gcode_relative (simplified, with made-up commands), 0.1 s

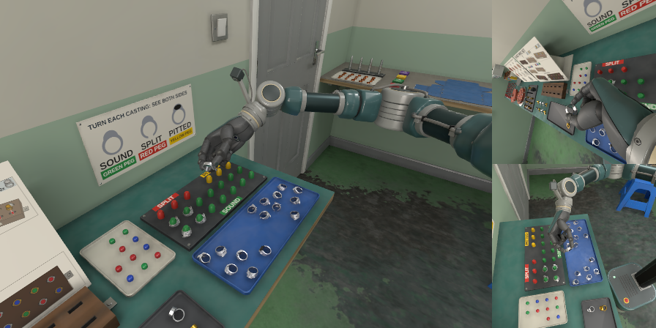R 602 -122 228, -21 95 -24, 86 7 -51, 10, tips 15 29 125, 15 65 125, 6 44 71, -10 40 64, -21 39 58. Base. Camera 322 292 550, 35 -76 -55, -90 -43 1

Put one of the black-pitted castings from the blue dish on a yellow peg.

G91 G1 X12.1 Y-13.4 Z-22.0 A-6.7 B-1.5 C-0.6 S0.0
